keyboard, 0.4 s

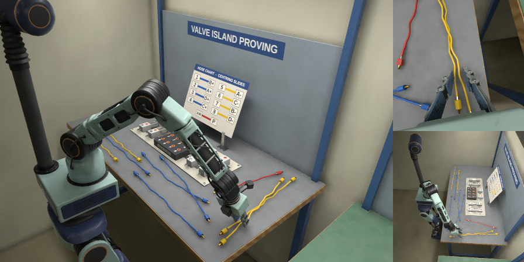R 183 868 877, 29 90 32, 74 0 -67, 30. Base. Camera 899, 1 48 88, 100 -2 0

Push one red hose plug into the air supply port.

> d7 r16 w10 k1 q3 j1
